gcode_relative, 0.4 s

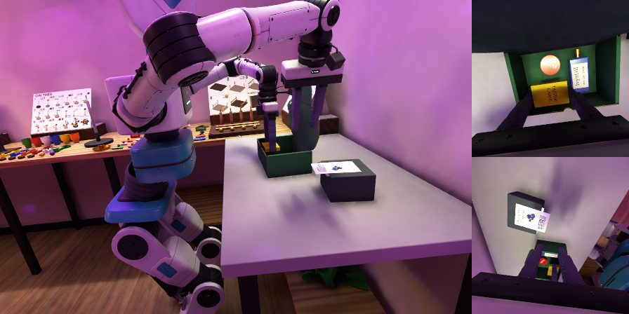R 473 -250 1021, 1 38 -93, -100 1 0, 40. L 431 27 890, 0 0 -100, -1 -100 0, 84. Base. Camera 260 -883 1170, 3 95 -32, 99 -7 -10

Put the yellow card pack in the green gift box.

T2 G91 G1 X-0.2 Y-0.1 Z-41.9 A0.0 B0.0 C0.0 S74.3
